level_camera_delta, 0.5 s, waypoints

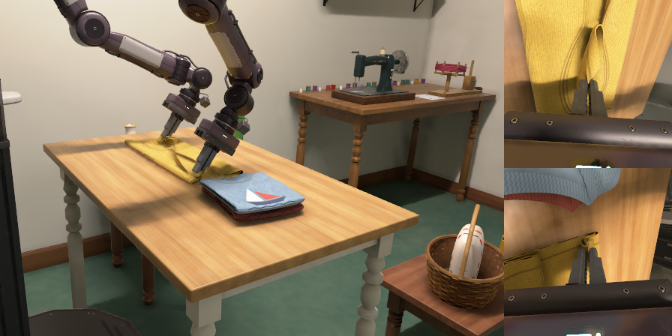R -118 399 1166, -46 82 -34, -66 -57 -48, 3. L -251 388 1452, -46 82 -33, -67 -57 -48, 3. Base. Camera 1211, 2 32 95, 100 -5 0

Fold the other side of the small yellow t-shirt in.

R500503500500500500497 L500510500500500500497 B500500500
